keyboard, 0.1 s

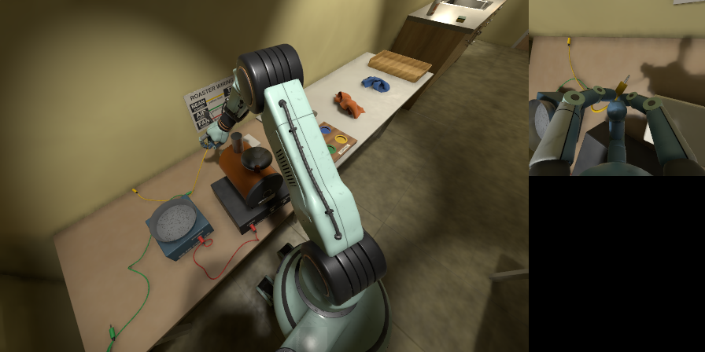R -257 599 588, -63 78 0, 72 59 36, 11, tips 0 -10 141, -1 10 143, 18 -10 95. Base. Camera 772, 0 82 58, 100 0 0

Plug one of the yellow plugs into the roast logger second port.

> x11 B -6 -15 0.0
